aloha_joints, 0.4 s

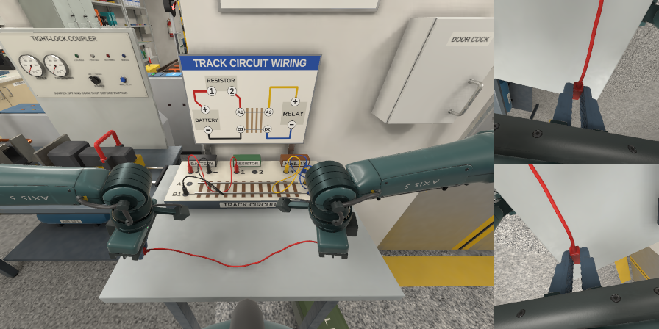R joints 104 39 -112 129 -95 90 11, 345 -184 921, 9 -29 -95, 97 -19 15, 12. L joints 101 53 -113 130 -98 89 -12, 343 244 904, 2 25 -97, -100 -3 -3, 12. Torso joints 377. Base. Head 0 37. Camera 116 0 1319, 80 0 -60, 0 -100 0
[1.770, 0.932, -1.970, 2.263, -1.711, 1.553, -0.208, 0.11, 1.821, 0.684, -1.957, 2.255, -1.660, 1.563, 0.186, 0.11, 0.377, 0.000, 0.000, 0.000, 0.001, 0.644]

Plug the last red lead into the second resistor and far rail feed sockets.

[1.806, 1.041, -1.886, 2.091, -1.552, 1.391, -0.473, 0.00, 1.833, 0.714, -1.850, 2.135, -1.669, 1.411, 0.220, 0.00, 0.376, 0.000, 0.000, 0.000, 0.000, 0.644]
